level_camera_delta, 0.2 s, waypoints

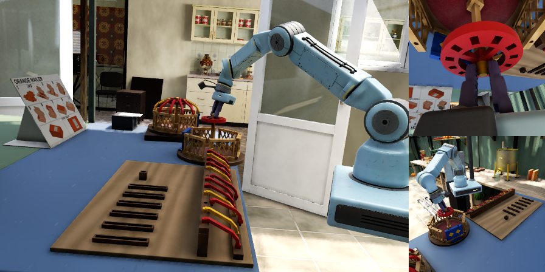R 54 214 1432, -29 94 -19, 56 0 -83, 14. Base. Camera 393, 2 21 98, 100 -7 0

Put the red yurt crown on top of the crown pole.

R500505500500500500486 B500500500
